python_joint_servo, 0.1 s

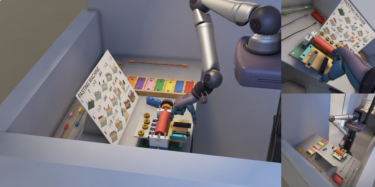R joints 44 95 29 129 0 -69 -53, 346 36 106, 0 0 -100, 100 1 0, 59, tips 15 -4 125, 15 97 126, 6 44 74, -10 40 66, -21 39 59. Torso joints 968. Base. Camera 208 1441 1156, 19 -82 -54, -98 -20 -3
arm.servo_j([0.762, 1.659, 0.503, 2.245, -0.005, -1.199, -0.927])
arm.gripper.move(0.059)
arm.move_thumb(0.015, -0.004, 0.125)
arm.move_index(0.015, 0.097, 0.126)
arm.move_middle(0.006, 0.044, 0.074)
arm.move_ring(-0.010, 0.040, 0.066)
arm.move_little(-0.021, 0.039, 0.059)
torso.move(0.968)
base.move(0.000, 0.000, 0.000)

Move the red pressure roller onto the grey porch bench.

arm.servo_j([0.763, 1.605, 0.536, 2.282, 0.039, -1.189, -0.936])
arm.gripper.move(0.055)
arm.move_thumb(0.015, 0.000, 0.125)
arm.move_index(0.015, 0.093, 0.126)
